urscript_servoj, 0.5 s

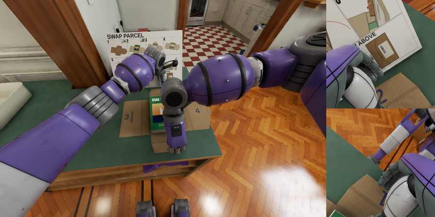R joints 119 28 -109 119 -80 76 79, 348 -61 51, 33 4 -94, -94 -13 -33, 58, tips 15 11 124, 21 84 125, 4 84 125, -12 85 122. L joints 93 1 -55 50 37 -71 42, 667 -35 49, -18 -14 -97, -98 2 18, 60, tips 15 -9 125, 21 -85 126, 4 -84 126, -12 -84 122. Torso joints 402. Base. Camera 171 -4 474, 61 -3 -79, -5 -100 0
servoj([2.0826, 0.4920, -1.9092, 2.0716, -1.4042, 1.3244, 1.3813]) # right
rq_move(100) # right
set_thumb([0.015, 0.011, 0.124]) # right
set_index([0.021, 0.084, 0.125]) # right
set_middle([0.004, 0.084, 0.125]) # right
set_ring([-0.012, 0.085, 0.122]) # right
servoj([1.6170, 0.0132, -0.9605, 0.8723, 0.6484, -1.2339, 0.7317]) # left
rq_move(95) # left
set_thumb([0.015, -0.009, 0.125]) # left
set_index([0.021, -0.085, 0.126]) # left
set_middle([0.004, -0.084, 0.126]) # left
set_ring([-0.012, -0.084, 0.122]) # left
set_torso([0.402])
set_base([0.000, 0.000, 0.0000])

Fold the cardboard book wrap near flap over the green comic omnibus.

servoj([2.0604, 0.4972, -1.9258, 2.1026, -1.4037, 1.3245, 1.4162]) # right
rq_move(101) # right
set_thumb([0.015, 0.010, 0.124]) # right
set_index([0.021, 0.083, 0.125]) # right
set_middle([0.004, 0.083, 0.125]) # right
set_ring([-0.012, 0.084, 0.122]) # right
servoj([1.6418, -0.0281, -0.9590, 0.7607, 0.6643, -1.2040, 0.6743]) # left
rq_move(104) # left
set_thumb([0.015, -0.010, 0.124]) # left
set_index([0.021, -0.083, 0.125]) # left
set_middle([0.004, -0.083, 0.125]) # left
set_ring([-0.013, -0.084, 0.122]) # left
